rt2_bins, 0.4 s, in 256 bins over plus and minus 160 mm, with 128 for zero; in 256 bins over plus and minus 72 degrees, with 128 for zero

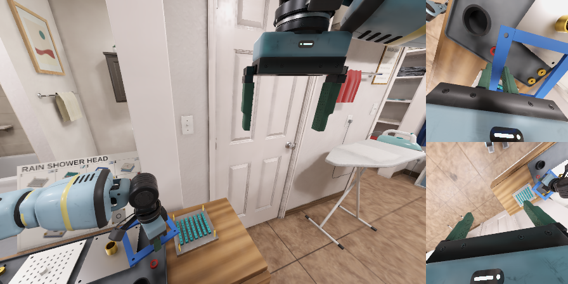R 419 -106 487, 0 0 -100, 0 100 0, 110. L 480 197 79, 0 0 -100, 73 69 0, 23. Base. Camera 181 3 544, 93 3 -36, 3 -100 0

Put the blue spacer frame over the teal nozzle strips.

0 128 128 128 128 128 128 0 162 63 127 128 128 103 254 128 128 128
